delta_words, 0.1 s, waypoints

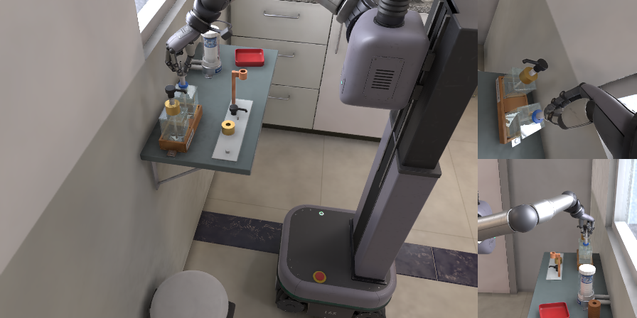R -143 570 908, -4 100 4, -92 -2 -40, 4, tips 13 31 105, 20 45 105, 5 49 105, -9 36 47. Base. Camera 742, 1 70 71, 100 -1 0

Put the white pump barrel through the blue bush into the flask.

R down 19 close 4t500510497i499496499m500493497r500498501 B500500500
